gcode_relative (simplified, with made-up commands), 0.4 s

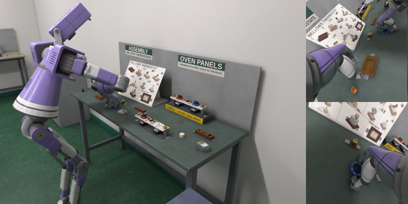R 396 -50 803, 0 0 -100, 97 -25 0, 36, tips 15 12 112, 15 82 113, 6 44 74, -10 40 66. L 421 254 922, 0 0 -100, -71 70 0, 35, tips 15 -22 124, 24 -72 125, 6 -72 125, -10 -40 66. Base. Camera -406 -1476 1493, 60 71 -37, 76 -64 0

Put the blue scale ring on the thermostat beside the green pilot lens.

T1 G91 G1 X0.1 Y0.1 Z-4.5 A0.0 B0.0 C0.0 S29.3
T1 M100 (thumb) 0.5 6.0 -2.7
T1 M100 (index) 0.7 -5.0 -2.9
T1 M100 (middle) 0.0 -0.1 -1.0
T1 M100 (ring) 0.0 0.0 -1.3
